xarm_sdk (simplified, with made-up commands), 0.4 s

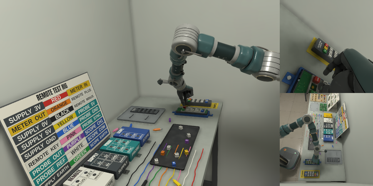R -44 -607 64, -12 7 -99, -97 -21 10, 8, tips 15 30 124, 15 64 126, 6 42 72, -10 41 64, -22 39 59. Base. Camera 1039 26 561, -70 -64 -32, -64 76 -10
arm.set_servo_cartesian([-43.9, -607.4, 64.1, 174.2, 5.2, -78.5])
arm.set_gripper_position(72)
arm.move_thumb(14.9, 30.3, 124.5)
arm.move_index(15.1, 64.4, 126.0)
arm.move_middle(6.3, 42.4, 72.1)
arm.move_ring(-9.9, 41.1, 64.4)
arm.move_little(-21.7, 39.1, 59.0)
base.move(0.0, 0.0, 0.0)

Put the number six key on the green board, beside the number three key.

arm.set_servo_cartesian([33.0, -575.9, 88.2, 176.2, 3.0, -88.5])
arm.set_gripper_position(74)
arm.move_thumb(15.0, 30.8, 124.5)
arm.move_index(15.4, 63.7, 125.9)
arm.move_middle(6.3, 43.0, 73.7)
arm.move_ring(-9.9, 40.9, 65.7)
arm.move_little(-21.3, 38.9, 58.3)
base.move(0.0, -0.1, 0.0)
